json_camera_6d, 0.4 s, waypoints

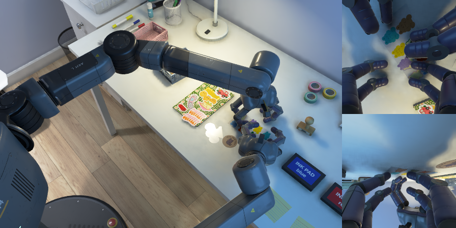R 308 66 1056, 37 -35 86, -92 -27 29, 38, tips 22 -29 176, 22 28 176, -22 28 176, -22 -28 176. L 301 17 1138, 11 58 81, -99 16 2, 49, tips 22 34 156, 22 -34 157, -22 -34 157, -22 32 157. Camera 934, -8 -60 -79
{"right": {"position": [0.308, 0.066, 1.056], "rotation": [-0.132, 0.897, 0.421, -0.918, -0.272, 0.290], "gripper": 0.038, "thumb": [0.022, -0.029, 0.176], "index": [0.022, 0.028, 0.176], "middle": [-0.022, 0.028, 0.176], "ring": [-0.022, -0.028, 0.176]}, "left": {"position": [0.301, 0.017, 1.138], "rotation": [0.116, 0.801, -0.588, -0.988, 0.156, 0.018], "gripper": 0.049, "thumb": [0.022, 0.034, 0.156], "index": [0.022, -0.034, 0.157], "middle": [-0.022, -0.034, 0.157], "ring": [-0.022, 0.032, 0.157]}}

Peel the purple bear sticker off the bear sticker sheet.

{"right": {"position": [0.310, 0.074, 1.066], "rotation": [-0.134, 0.903, 0.407, -0.918, -0.268, 0.293], "gripper": 0.046, "thumb": [0.022, -0.029, 0.176], "index": [0.022, 0.036, 0.178], "middle": [-0.022, 0.029, 0.176], "ring": [-0.022, -0.029, 0.176]}, "left": {"position": [0.298, 0.013, 1.145], "rotation": [0.399, 0.727, -0.558, -0.911, 0.382, -0.155], "gripper": 0.049, "thumb": [0.022, 0.034, 0.156], "index": [0.022, -0.034, 0.157], "middle": [-0.022, -0.034, 0.157], "ring": [-0.022, 0.036, 0.159]}}
